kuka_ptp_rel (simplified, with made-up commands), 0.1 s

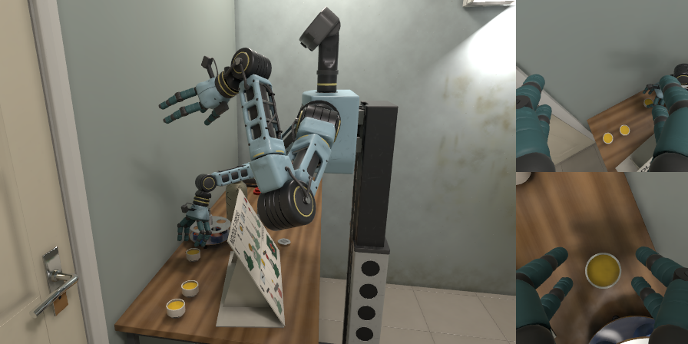R joints 36 6 -52 64 43 -62 60, 520 30 83, 16 39 -91, 92 -38 0, 68, tips 19 -42 131, 19 42 131, -19 41 131, -19 -41 131. L joints 14 57 43 142 87 -96 98, 395 301 583, 81 -31 -50, -44 -89 -16, 112, tips 19 66 131, 19 -66 131, -19 -66 131, -19 66 131. Torso joints 820. Base. Camera 61 1133 684, 18 -94 -28, -98 -18 -1

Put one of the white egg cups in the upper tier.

R: PTP_REL {A1 0.40, A2 -1.35, A3 -0.12, A4 -3.05, A5 0.10, A6 1.50, A7 -1.09}
R: GRIP(68.3)
